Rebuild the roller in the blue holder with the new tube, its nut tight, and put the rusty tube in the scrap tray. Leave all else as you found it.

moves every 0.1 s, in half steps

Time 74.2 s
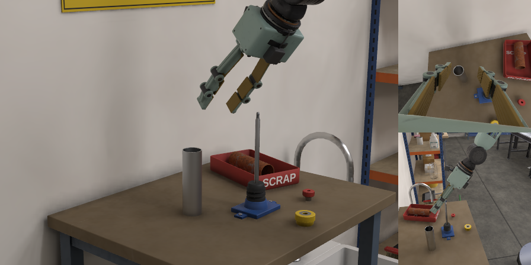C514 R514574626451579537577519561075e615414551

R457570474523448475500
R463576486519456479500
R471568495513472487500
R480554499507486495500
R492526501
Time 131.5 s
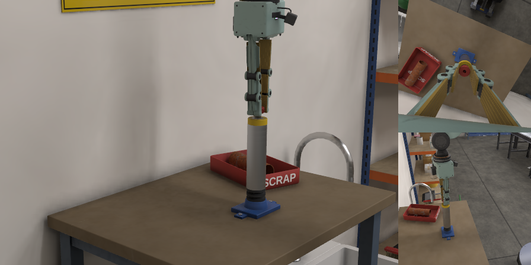C514 R538576634500600500457500410037e610426568

R500500500500426500500
R500502500500420500500
R500500500500418500500
R502500501500418500500
R500500500500418500500
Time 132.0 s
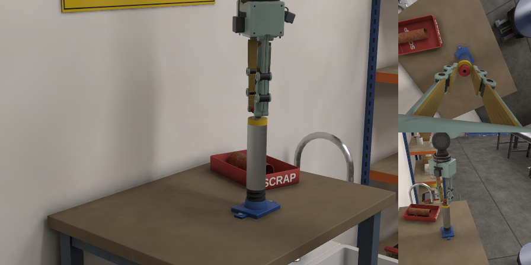C514 R538576634500600500530500404039e611426567

R500500500500418500500
R500500500500416500500
R500500500500418500500
R500500500498418499500
R500500500498418499500
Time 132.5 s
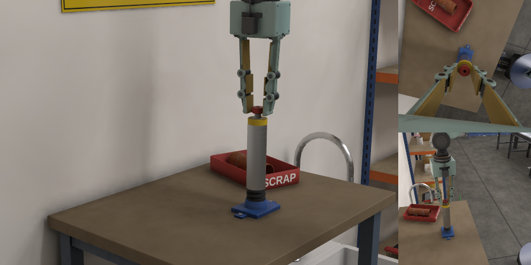C514 R538576634500600500585500447039e611426568

R500500500500418500500
R500500500500418500500
R500500500500418500500
R499500502500418500500
R500500500500418500500
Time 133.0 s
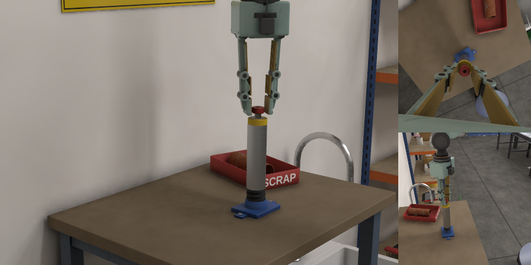C514 R538576634500600500596500529039e611426568

R500500500500418500500
R500500500500418500500
R500500500500418500500
R500500500500418500500
R500500500500418500500
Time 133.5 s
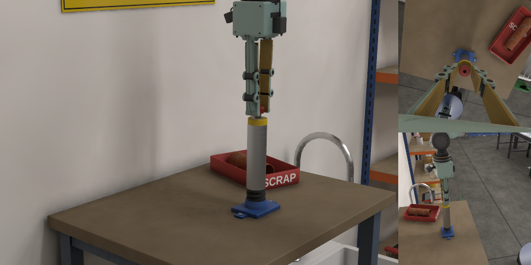C514 R538576634500600500547500588039e611426568

R500500500500418500500
R500500500500416500500
R500500500500418500500
R500500500500420500500
R500500500500446500500
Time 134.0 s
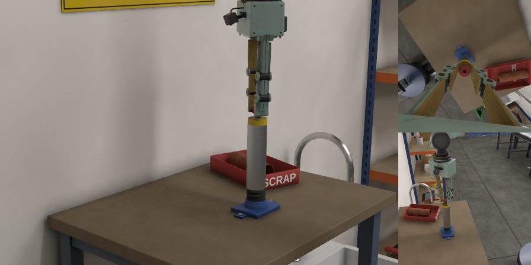C514 R538576634500600500471500596039e611426568

R500500500500480500500
hold
hold
R500500500500514500461
R500500500500530500500
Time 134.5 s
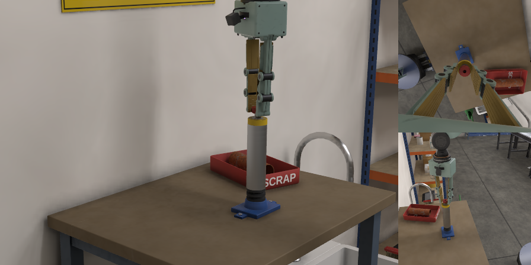C514 R538576634500600500464500593039e611426568

R500500500500552500500
R500500500500572500500
R500500500500582500500
R500500500500582500500
R500500500500582500500
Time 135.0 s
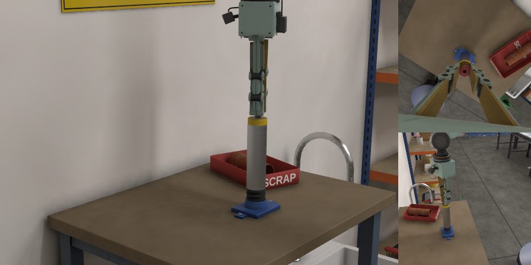C514 R538576634500600500530500595028e611426568

R500500500500582500500
R500500500500582500500
R500500500500584500500
R500500500500584500500
R500500500500582500500
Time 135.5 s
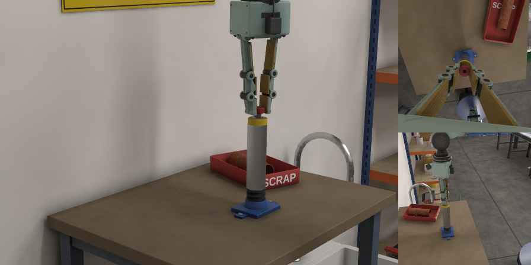C514 R538576634500600500589500546028e611426568

R500500500500582500500
R500500500500582500500
R500500500500582500500
R500500500500582500500
R500500500500582500500
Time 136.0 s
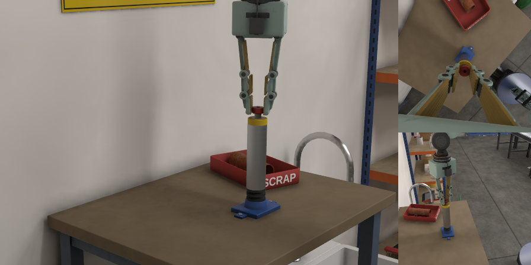C514 R538576634500600500595500470028e611426568

R500500500500582500500
R500500500500584500500
R500500500500584500500
R500500500500578500500
R500500500500558500500
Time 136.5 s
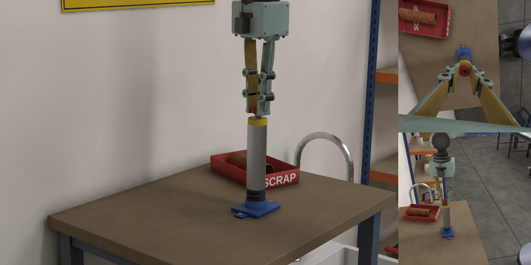C514 R538576634500600500549500413029e611426568

R500500500500484500500
R500500500500464500500
hold
hold
hold
R500500500500526500500
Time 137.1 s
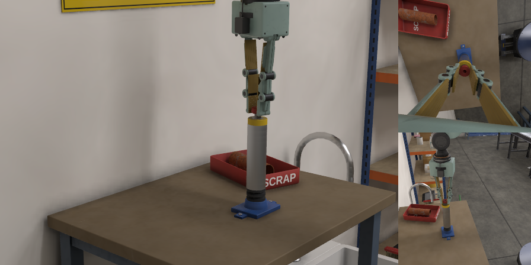C514 R538576634500600500554500416028e611426568

R500500500500556500500
R500500500500572500500
R500500500500578500500
R500498500500582500500
R500498500500578500500
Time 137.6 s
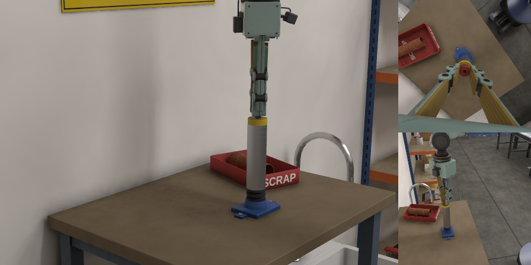C514 R538576634500600500495500400029e611426568

R500498500500550500500
hold
R500498500500504500500
hold
R500498500500502500532
hold
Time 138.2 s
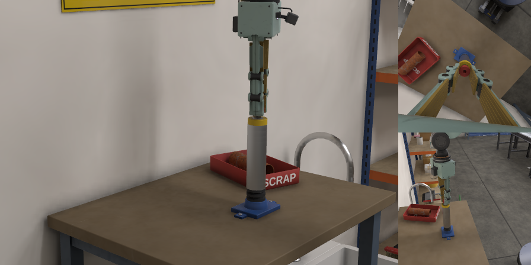C514 R538576634500600500473500404028e611426568

hold
hold
hold
hold
hold
hold
